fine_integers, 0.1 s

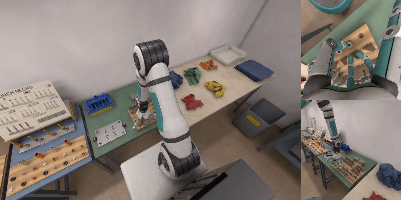R 448 -34 870, 0 0 -100, 100 1 0, 33, tips 0 -25 147, 113 -37 129, 14 20 146, -15 20 147, -113 -36 129. Base. Camera 8 150 1733, 54 -30 -79, -48 -88 0
44808,-3419,87014,-22036,-22360,-17,3317,0,-2476,14692,11308,-3699,12888,1410,1984,14603,-1467,1982,14683,-11260,-3621,12894,0,0,0

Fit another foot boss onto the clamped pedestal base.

44665,-4052,85424,-22090,-22310,98,3317,0,-2473,14696,11317,-3666,12945,1419,2009,14614,-1468,1997,14682,-11211,-3639,12939,5,25,5
